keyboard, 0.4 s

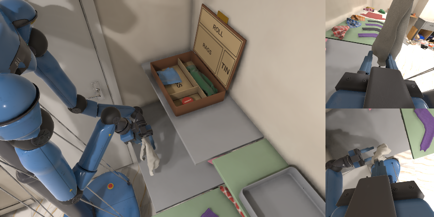R -159 854 556, 32 94 12, 20 6 -98, 2. L -126 1027 613, 34 27 -90, -93 0 -36, 41. Base. Camera 1196, -4 75 65, 100 5 0

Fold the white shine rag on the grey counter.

R> x2 L> a6 s2 x25
